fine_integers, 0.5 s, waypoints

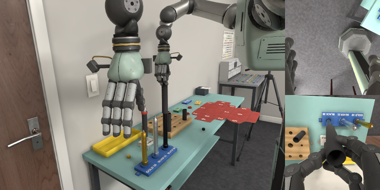R 443 -98 346, -1 10 -99, 23 97 9, 20, tips 0 -16 142, 23 14 146, 0 22 146, -23 -12 137. L 406 420 367, 0 0 -100, 0 -100 0, 126, tips 0 76 145, 23 -74 147, 0 -74 147, -23 -74 147. Base. Camera 241 794 524, 32 -91 -26, -95 -32 -4
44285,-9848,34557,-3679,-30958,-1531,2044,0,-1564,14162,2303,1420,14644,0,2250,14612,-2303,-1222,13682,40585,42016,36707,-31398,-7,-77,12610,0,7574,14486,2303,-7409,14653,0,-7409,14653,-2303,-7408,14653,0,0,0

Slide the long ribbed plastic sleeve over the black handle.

44218,-9409,20416,-3704,-30962,-1329,579,0,1575,12338,2303,-1039,13573,0,-335,13675,-2303,-1206,13684,40657,42005,36702,-31389,-7,-67,12610,0,7576,14485,2303,-7410,14652,0,-7410,14652,-2303,-7410,14652,-3,11,-3
